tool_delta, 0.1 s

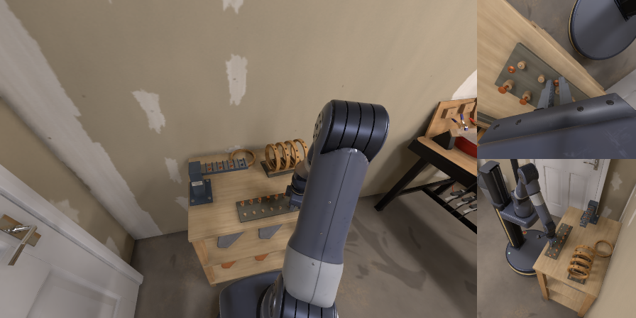R 237 687 433, -1 100 1, -35 1 -94, 13. Base. Head -10 43. Camera 711, 0 68 73, 100 0 0

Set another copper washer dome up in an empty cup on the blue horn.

R500500497500500500487 B500500500
